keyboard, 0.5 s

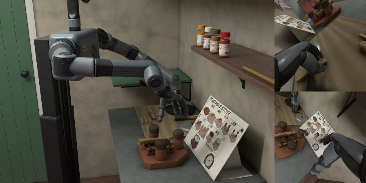R 130 530 1296, 0 100 0, 79 0 61, 96, tips 17 -13 122, 29 106 123, 6 107 125, -18 107 121. L 233 801 1956, 0 100 -1, -14 1 99, 28, tips 17 -25 123, 25 -69 125, 6 -69 124, -13 -40 67. Base. Camera 845, -1 31 95, 100 3 0

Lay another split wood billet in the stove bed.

L> f12
